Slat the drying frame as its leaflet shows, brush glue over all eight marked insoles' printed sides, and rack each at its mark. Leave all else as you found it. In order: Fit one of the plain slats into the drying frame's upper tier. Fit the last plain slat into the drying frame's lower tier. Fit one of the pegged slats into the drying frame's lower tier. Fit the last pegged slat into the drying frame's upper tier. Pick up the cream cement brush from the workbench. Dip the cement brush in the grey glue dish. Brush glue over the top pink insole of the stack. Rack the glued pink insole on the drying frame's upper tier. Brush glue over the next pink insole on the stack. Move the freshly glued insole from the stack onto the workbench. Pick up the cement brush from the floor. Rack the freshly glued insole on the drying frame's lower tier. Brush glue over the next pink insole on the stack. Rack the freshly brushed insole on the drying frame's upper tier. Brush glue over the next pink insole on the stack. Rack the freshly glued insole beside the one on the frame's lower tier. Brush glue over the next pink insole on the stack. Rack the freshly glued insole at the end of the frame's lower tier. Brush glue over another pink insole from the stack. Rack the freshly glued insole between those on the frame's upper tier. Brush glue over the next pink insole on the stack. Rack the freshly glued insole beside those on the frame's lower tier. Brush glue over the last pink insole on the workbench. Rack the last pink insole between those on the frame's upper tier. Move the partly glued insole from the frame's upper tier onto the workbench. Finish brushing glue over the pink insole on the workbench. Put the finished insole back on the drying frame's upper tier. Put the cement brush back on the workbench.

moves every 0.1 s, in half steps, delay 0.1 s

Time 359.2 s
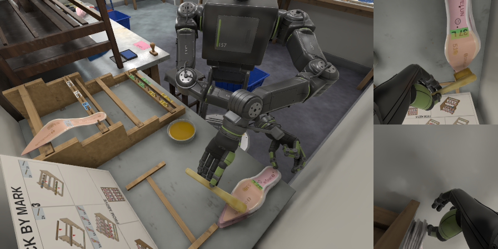C548 R577636323474527407595491471040t514519624i523574625m506575625r490540566l479539560e499610408 L516616302458528414506406467004t513462623i521445627m504441625r487441621l472435610e600583370

L525486514492466515500
Rt510499501 L524490513494468516500
L525492511494468516500
L525492511492468515500
L525494511492468515500
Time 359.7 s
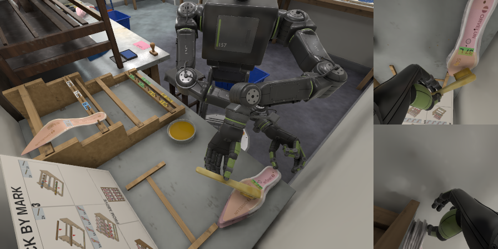C548 R577636323474527407595491471040t514519625i523574625m506575625r490540566l479539560e499610408 L524612305483517403529407479004t513462623i521445627m504441625r487441621l472435610e606585370

L523494510494468516500
L523492510494468516500
L523492510492468515500
Rt509499500 L525492511492466515500
L525490508491466516500
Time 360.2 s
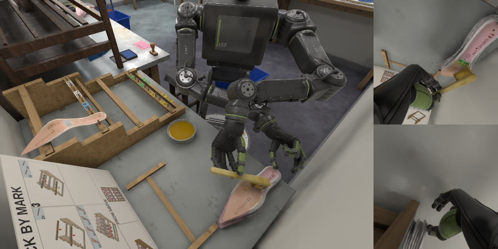C548 R577636323474527407595491471040t514519625i523574625m506575625r490540566l479539560e499610408 L532611307511510401547412497004t513462623i521445627m504441625r487441621l472435610e607588371

L523490510491468516500
L523492510494468516500e496494499
L523492510494468516500e493482496
L523490507492468515500e493478496
L523490507492468515500e494480498
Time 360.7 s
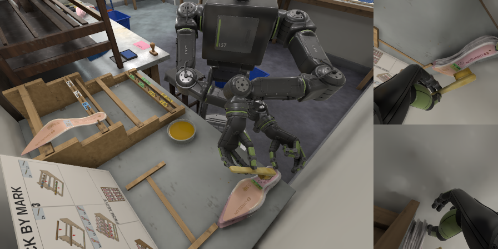C548 R577636323474527407595491471040t514519624i523574625m506575625r490540566l479539560e499610408 L540608309539507408558421519004t513462623i521445627m504441625r487441621l472435610e606586370

L525494508492468515500e490476496
L526502510494468516500e491484498
L527508508495468514500e494500500
L523510507495474512500e496508502
L516512506496482507500
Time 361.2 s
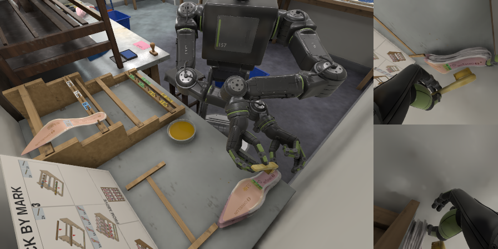C548 R576636323474527407595491471040t514519624i523574625m506575625r490540566l479539560e499610408 L548610312562510422560431540004t513462623i521445627m504441625r487441621l472435610e605584370

L510506504
L503502503499498502500
hold
hold
hold
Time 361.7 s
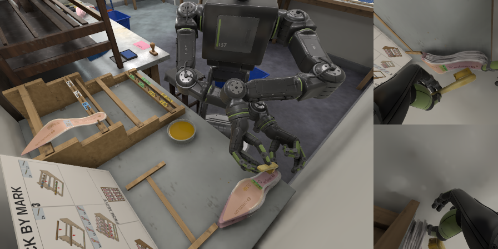C548 R576636323474527407595491471040t514519624i523574625m506575625r490540566l479539560e499610408 L549611312565510425560433543004t513462623i521445627m504441625r487441621l472435610e605585370

hold
hold
hold
hold
hold
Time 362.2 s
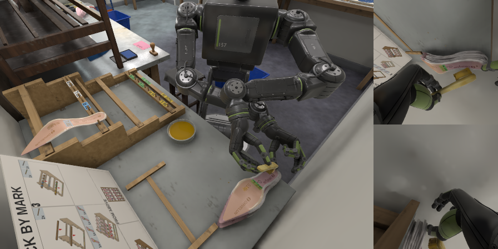C548 R576636323474527407595491471040t514519624i523574625m506575625r490540566l479539560e499610408 L549611312565510425560433543004t513462623i521445627m504441625r487441621l472435610e605585370

hold
hold
hold
hold
hold
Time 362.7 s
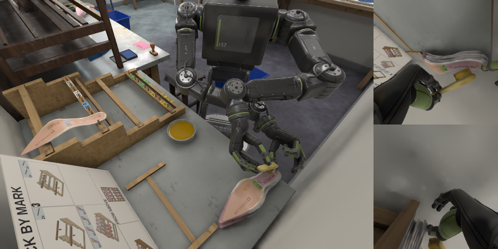C548 R576636323474527407595491471040t514519624i523574625m506575625r490540566l479539560e499610408 L549611312565510425560433543004t513462623i521445627m504441625r487441621l472435610e605585370

hold
hold
hold
hold
hold
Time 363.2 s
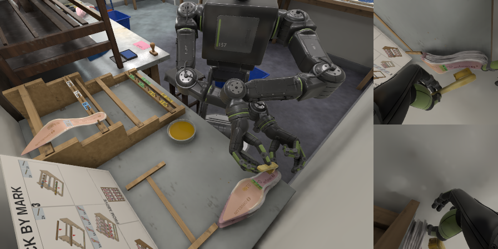C548 R576636323474527407595491471040t514519624i523574625m506575625r490540566l479539560e499610408 L549611312565510425560433543004t513462623i521445627m504441625r487441621l472435610e605585370

hold
Rt508498500
hold
hold
hold
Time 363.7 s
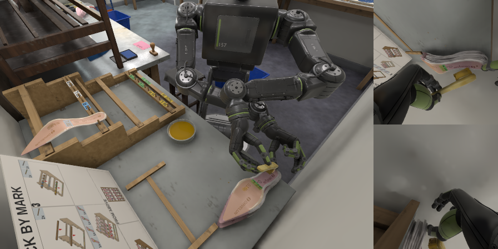C548 R576636323474527407595491471040t514519624i523574625m506575625r490540566l479539560e499610408 L549611312565510425560433543004t513462623i521445627m504441625r487441621l472435610e605585370

hold
hold
hold
Rt509499501
hold
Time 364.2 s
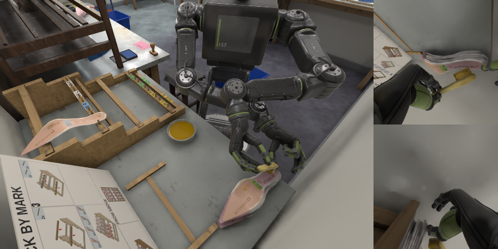C548 R577636323474527407595491471040t514519624i523574625m506575625r490540566l479539560e499610408 L549611312565510425560433543004t513462623i521445627m504441625r487441621l472435610e605585370

L499500502
L497508503497500500500
L495520503
Rt508499500 L489524498499500502500
L479522487500500500500
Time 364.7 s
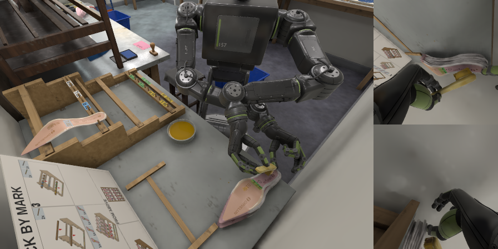C548 R577636323474527407595491471040t514519625i523574625m506575625r490540566l479539560e499610408 L548615312565509425561434544004t513462623i521445627m504441625r487441621l472435610e604587370

L454510471504502495500e442484503
L432494456507502492500e411468507
L423480451508500491500i499507497m501501500e394462519
L432480456508502491500e398468525
L479486490501502498500t503488496i500506498r500505498e478480507
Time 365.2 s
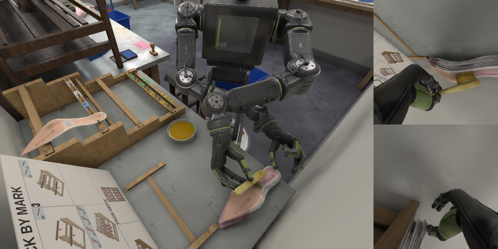C548 R576636323474527407595491471040t514519624i523574625m506575625r490540566l479539560e499610408 L532613300566508425555427540004t512463623i521447626m504441625r487439621l472435610e581580374

L537502530495502509500i500506498
L574510549492500512500m499501500
L582512553491500511500
L536506523496500505500
L467500480504498495500
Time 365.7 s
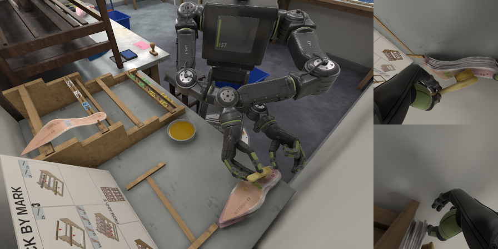C548 R577636323474527407595491471041t514518624i523574625m506575625r490540566l479539560e499610408 L545615309564509424561433543004t512463623i521446626m504442626r487441621l472435610e599581370

L428490455508498491500
L420482452509500489500
L461484474504502495500
L519498514496502505500
L566508539492500509500
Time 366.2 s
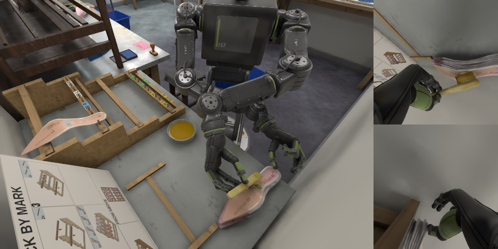C548 R576636323474527407595491471039t514520624i523574625m506575625r490540566l479539560e499610408 L534613302565509425557428541004t512463623i521447626m504442626r487439621l472435610e585580373

L584512550491500511500
L560510534493500508500
L497504492501498498500
L443494456507498492500
Rt509500500 L426484448508500491500
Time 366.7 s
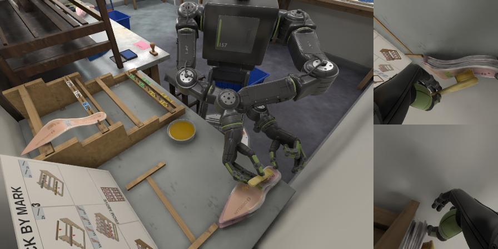C548 R577636323474527407595491471041t514519624i523574625m506575625r490540566l479539560e499610408 L540615304565509425558430542004t512463623i521447626m504442626r487440621l472435610e592581371

L440482456507502492500
Rt509499501 L491490492501502498500
L542502531495500506500e562496480
L573510548491500511500
L577512551491500511500
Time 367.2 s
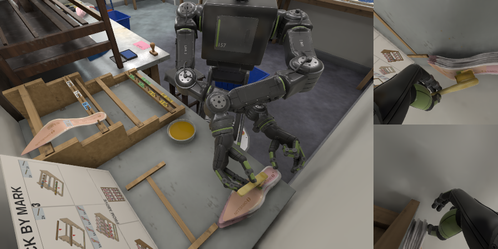C548 R576636323474527407595491471040t514520625i523574625m506575625r490540566l479539560e499610408 L541614304565509424559431542004t512463623i521446626m504442626r487440621l472435610e594580371

L533508523496500505500
Rt509499500 L469500478504500495500
L429490454508500491500
L426482451508500491500
Rt509499500 L458484472
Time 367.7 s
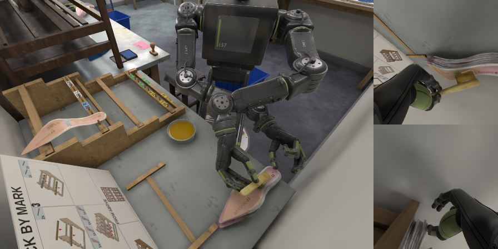C548 R576636323474527407595491471040t514520625i523574625m506575625r490540566l479539560e499610408 L535614299565509425556428540004t511463623i521447626m504442626r486439621l472435610e584580373

L518496507497500503500
L563508534492500509500
L585512545491500511500
L568510535493500508500
L504504495500500500500
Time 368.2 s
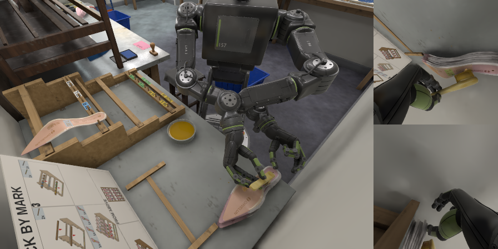C548 R577636323474527407595491471041t514519624i523574625m506575625r490540566l479539560e499610408 L548615305564510424561433543004t512463623i521446626m504442626r487441621l472435610e602581370

L454498468504498493500
Rt509500500 L457496479
L486496495
hold
hold
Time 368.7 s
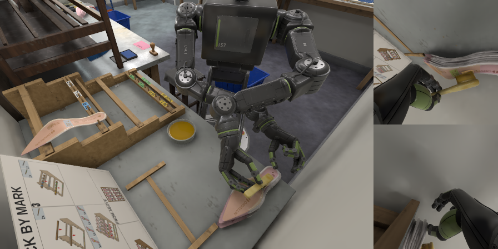C548 R576636323474527407595491471040t514520624i523574625m506575625r490540566l479539560e499610408 L542615301565509425558430542004t512463623i521447626m504442626r487440621l472435610e593581371

hold
hold
L497500500
hold
hold
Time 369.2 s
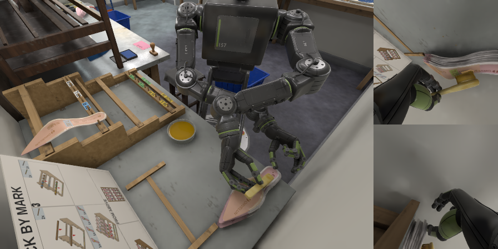C548 R576636323474527407595491471040t514519624i523574625m506575625r490540566l479539560e499610408 L542615301565509425558430542004t512463623i521447626m504442626r486439621l472435610e592581371

hold
L472490481503502497500
L446482458507502492500
L469486481503500497500
L521500521496500505500
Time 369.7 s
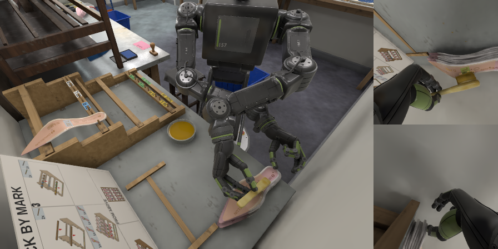C548 R576636323474527407595491471040t514520624i523574625m506575625r490540566l479539560e499610408 L535613296566509425555427540004t511463623i521447626m504442626r486439621l472435610e582580374

L563508544492500509500e596498475
L579512550491500511500
L555508537
L493502496501498498500
L438494462507500492500
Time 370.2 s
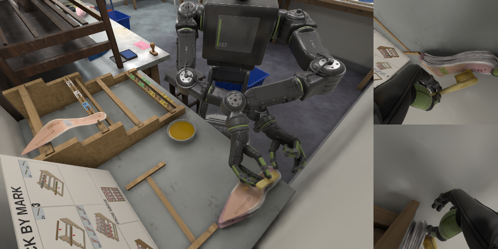C548 R577636323474527407595491471041t514518624i523574625m506575625r490540566l479539560e499610408 L547616303565509424560432543004t512463623i521447626m504442626r487440621l472435610e599580370

L422486453508500491500
Rt509500500 L433476458508500491500
L467462480
L499450502
L509440508500504500500
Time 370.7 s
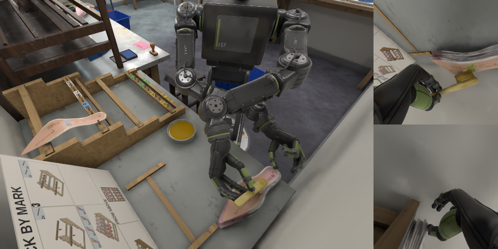C548 R576636323474527407595491471039t514520624i523574625m506575625r490540566l479539560e499610408 L534608295566509425555426539004t513462623i521445626m504442626r487441620l472435610e581577374

L502434507503506497500i499508497m500500499r500502499
L492430512508514488500
L487430518511520481500
L486440519514524478500t501489496
L486450519514526478500
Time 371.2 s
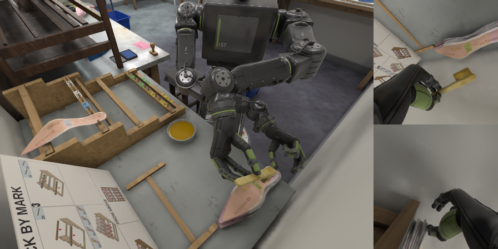C548 R576636323474527407595491471040t514519624i523574625m506575625r490540566l479539560e499610408 L532591298555508417550417525004t513462623i521445626m504442625r486442620l472435610e584567373

Rt509499501 L486456519514526478500
L486458519514524478500
L486458519514524478500
L484458521514526478500
L484458521514526478500
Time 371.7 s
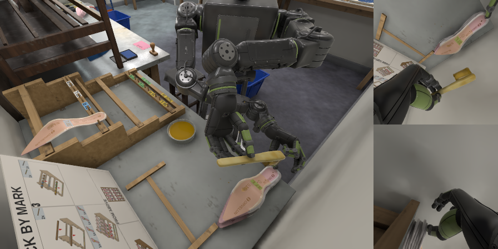C548 R576636323474527407595491471040t514520625i523574625m506575625r490540566l479539560e499610408 L528580303536510407534406503004t513462623i521445626m504442625r486442620l472435610e584559374

L486458519514524478500
Rt509499500 L486456517514524478500
L486456517515524476500
L486458519514524478500
L486456519514526478500
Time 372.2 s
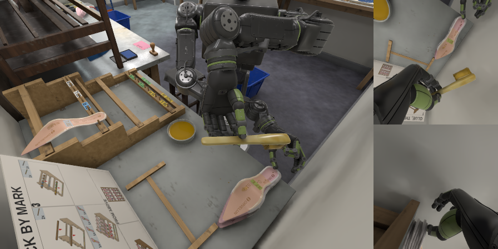C548 R576636323474527407595491471040t514520624i523574625m506575625r490540566l479539560e499610408 L523569308517518403511402484004t513462623i521445626m504442625r486442620l472435610e580551377

L486458517514526478500
L486458517514524478500
L486456517514524478500
L486460517513522479500
L491472513509516487500
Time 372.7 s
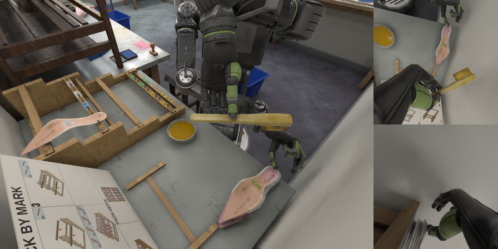C548 R576636323474527407595491471040t514520624i523574625m506575625r490540566l479539560e499610408 L519558312500530405485406470004t513462623i521445626m504442625r486442620l472435610e572544384

L495482509505510491500
L498488506502506494500
L499490504501504496500
Rt508498500
L499496502501502498500
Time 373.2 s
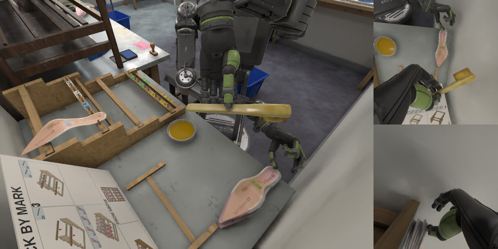C548 R576636323474527407595491471040t514520624i523574625m506575625r490540566l479539560e499610408 L517556313496533406478408468004t513462623i521445626m504442625r486442620l472435610e569542386

hold
L500498503
hold
hold
hold
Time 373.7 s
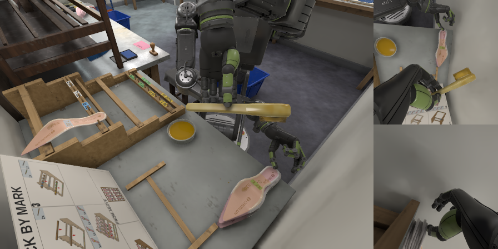C548 R576636323474527407595491471040t514519624i523574625m506575625r490540566l479539560e499610408 L517556313496534406478408468004t513462623i521445626m504442625r486442620l472435610e569542387

hold
L503498503
hold
hold
hold
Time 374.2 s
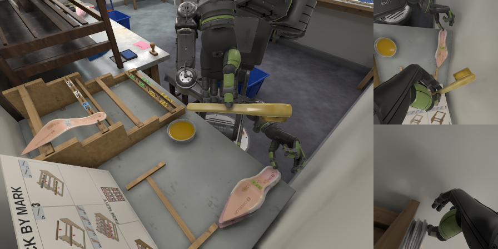C548 R576636323474527407595491471040t514519624i523574625m506575625r490540566l479539560e499610408 L518556313496534406478408468004t513462623i521445626m504442625r486442620l472435610e569542386

hold
hold
hold
hold
hold
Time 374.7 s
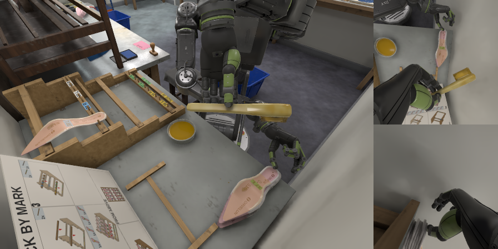C548 R576636323474527407595491471040t514519624i523574625m506575625r490540566l479539560e499610408 L518556313496534406478408468004t513462623i521445626m504442625r486442620l472435610e569542386

hold
Rt509499501
R499502502t509491501i500508500m500507500
R497490500t509484500i500512500m500512500
R497478500t509482500
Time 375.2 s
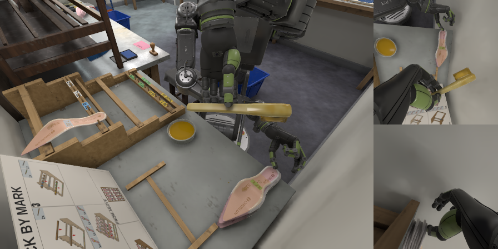C548 R577635323474528407595491471051t517515625i523580625m506581625r490540566l479539560e499610408 L518556313496534406478408468004t513462623i521445626m504442625r486442620l472435610e569542386

R497472503t506485499
R500470506501500498500t502491499
R499476504508502497500t497499500
R494480500515504495500t494505500
R489480498525504493500t494507500
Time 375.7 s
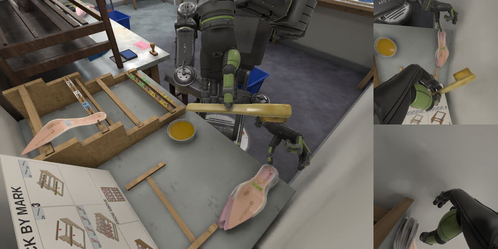C548 R576630323473534410594491468070t520502624i523586625m506586625r490540566l479539560e498605406 L517556313496534406478408468004t513462623i521445626m504442625r486442620l472435610e569542386

R484476500532504491500
R484474500535506491500t498503500
R481476497536508489500e493450483
R483478496535510488500e495446485
R480478493535512488500e499442486
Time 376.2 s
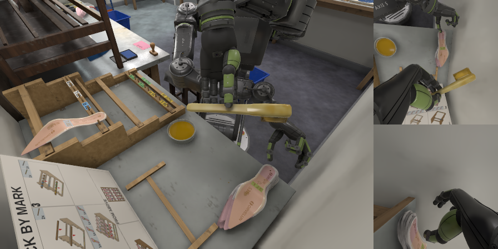C548 R571626322472563427591493460064t515507624i523586625m506586625r490540566l479539560e495593402 L517556313496534406478408468004t513462623i521445626m504442625r486442620l472435610e569542387

R478480492533516486500e504450490
R478486489530520487500e509456492
R476490487527524487500e514464493
R476488485523526488500e515474498
R473490482522528487500e517480499
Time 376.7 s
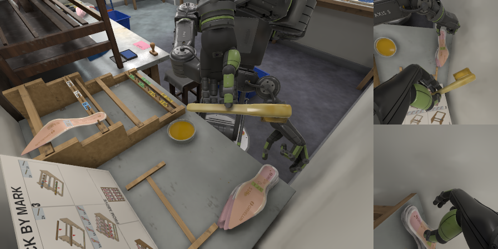C548 R564623319469583453581497441064t515507624i523586625m506586625r490540566l479539560e498582399 L518556313496534406478408468004t513462623i521445626m504442625r486442620l472435610e569542387

R473492482519528487500e522478496
R473494482518528489500e524480497
R476496485518526489500e525488498
R482494490512520492500
R488496495507512495500
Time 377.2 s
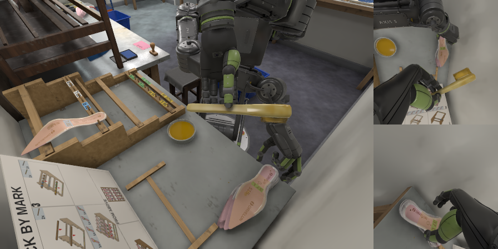C548 R558622315470592476564501423064t515507624i523586625m506586625r490540566l479539560e503577399 L518556313496534406478408468004t513462623i521445626m504442625r486442620l472435610e569542386

R496498499504506498500
hold
hold
hold
hold
